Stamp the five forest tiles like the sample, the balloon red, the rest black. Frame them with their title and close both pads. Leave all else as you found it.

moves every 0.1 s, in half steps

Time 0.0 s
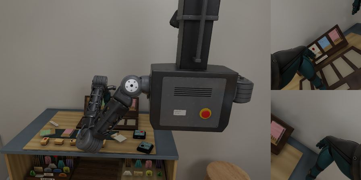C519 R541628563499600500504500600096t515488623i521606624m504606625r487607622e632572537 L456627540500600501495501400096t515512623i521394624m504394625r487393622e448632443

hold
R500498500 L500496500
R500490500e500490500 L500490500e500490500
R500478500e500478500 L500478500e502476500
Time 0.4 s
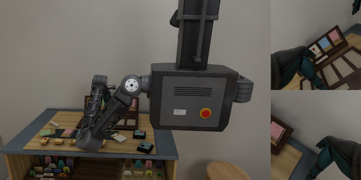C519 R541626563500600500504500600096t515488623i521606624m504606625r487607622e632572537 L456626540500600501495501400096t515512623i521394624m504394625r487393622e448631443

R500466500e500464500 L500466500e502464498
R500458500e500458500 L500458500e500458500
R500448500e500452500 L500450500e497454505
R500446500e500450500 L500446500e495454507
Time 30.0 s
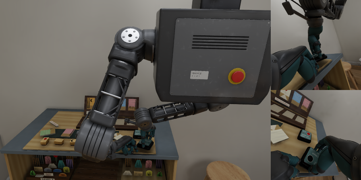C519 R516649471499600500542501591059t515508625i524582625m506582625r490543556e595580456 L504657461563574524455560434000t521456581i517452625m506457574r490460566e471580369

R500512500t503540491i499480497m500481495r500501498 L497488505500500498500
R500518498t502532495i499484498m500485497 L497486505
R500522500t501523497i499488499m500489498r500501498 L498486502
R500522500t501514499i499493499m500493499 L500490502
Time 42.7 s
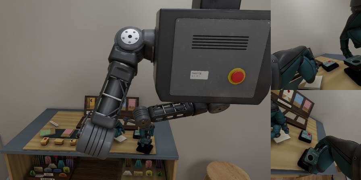C519 R515647469500600499541501591061t515510625i523586626m506586625r490542556e595582454 L485645487553574543478560423000t521456580i517452624m506457574r490460566e471583374

R543498532502490502500e559518504
R559500544503484504500t500518498i500491500m500491499r500501500e585522500
R573500556505480503500e603520499
R580500563507478503500e606506509
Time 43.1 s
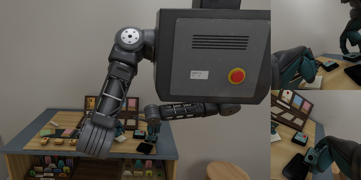C519 R526646478498600501531499595061t514510624i524586626m506586625r490543556e610585455 L485645487553573543478560423000t521456580i517452624m506457574r490460566e471583374

R580502563507480503500e604490523
R575508560505480503500
R559526546503484504500
R539540531503490504500
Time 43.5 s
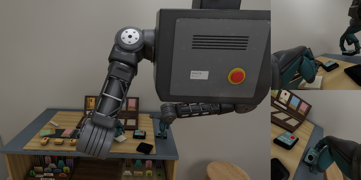C519 R542648490495600505517496598061t514510624i524586626m507586625r490543556e629583458 L485645487553573543478560423000t521456580i517452624m506457574r490460566e471583374

R518548516
R507548505500498500500
R500538500
R498526498e490502499
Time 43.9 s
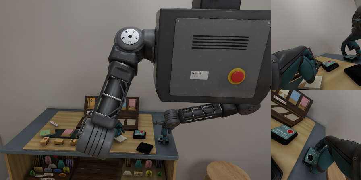C519 R544658492495600505515496599061t514510624i524586626m507586625r490543556e631584456 L485645487553574543478560423000t521456580i517452624m506457574r490460566e471583374

R500512500
hold
R502506500
hold
Rt502514499i499494500m500493500
Rt501505500i500498500m500498500
Rt500499500i500501500m500501500
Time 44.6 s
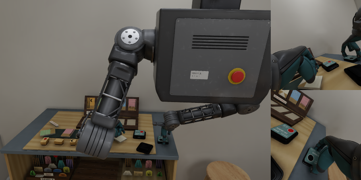C519 R544659492495600505515495599062t514509624i524586626m507586625r490543556e630584457 L485645487553573543478560423000t521456580i517452624m506457574r490460566e471583374

Rt500497500i500503500m500503500
Rt500495500i500505500m500505500
Rt501492500i500506500m500506500r500498504
Rt501491500i500503500m500503500r500499505
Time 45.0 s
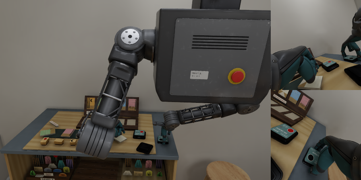C519 R544659493495600505515496599071t514506624i524592626m507592625r490542558e630584457 L485645487553573543478560423000t521456580i517452624m506457574r490460566e471583374

Rt501491500r500499505
R501502496i500499500m500499500r500499505
R501490496t501495499r500499504 L508504501
R497472496t501498499r500499504 L519508505502498500500
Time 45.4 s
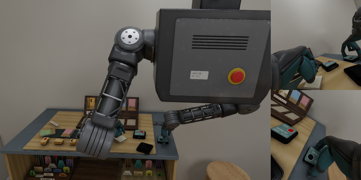C519 R544658492495600505515496599078t515499624i524592626m507592625r490541564e630584457 L486645487553574543478560423000t521456580i517452624m506457574r490460566e471583374

R488450504t500502500 L532512512502498502500
R473438510500500498500t500504501 L537516515
R442448518497498496500e451488523 L530512512502500502500e507508509
R413470527495496497500t500502500e417488524 L519508507e499502504
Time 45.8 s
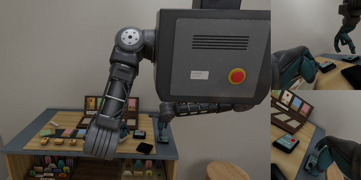C519 R536647494496600504514497599075t515502625i524591626m507592625r490541566e627582460 L493648490552573545478561424000t521456580i517452624m506457574r490460566e474585375

R397490531495496497500e395492511 Le494500503
R395500531495498497500e389500488
R409506525495498495500e398498480
R426506521497498496500
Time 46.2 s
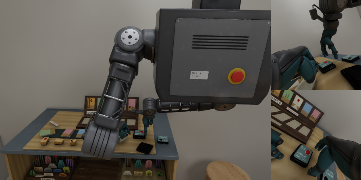C519 R516647500499600500512500599074t515502624i524591626m507592625r490541566e605581460 L493649490551573545478561424000t521456580i517452624m506457574r490460566e474585375

R450504515500498498500
R469502510500498500500
R486500504
hold
